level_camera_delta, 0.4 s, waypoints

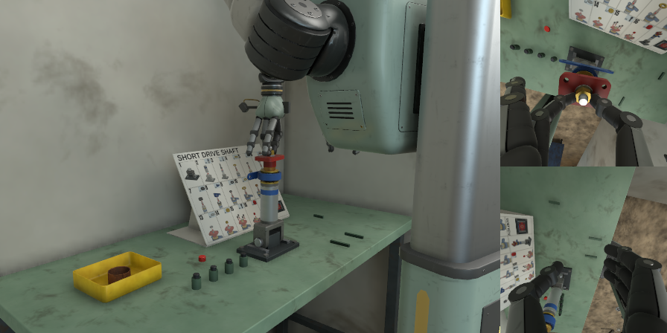R 303 144 1264, 0 100 0, 90 0 -43, 63, tips 0 -41 144, 23 40 146, 0 40 146, -23 39 147. L 59 129 1094, 0 100 -1, 46 1 89, 16, tips 0 17 144, 23 -90 139, 0 -17 146, -23 -92 138. Base. Camera 423, 0 16 99, 100 0 0

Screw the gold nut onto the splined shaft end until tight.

R500500500500500500501t500500500i500500500m500500500r500500500 L498499500501562499484t500472486i500506504m500542473r500511506 B500500500
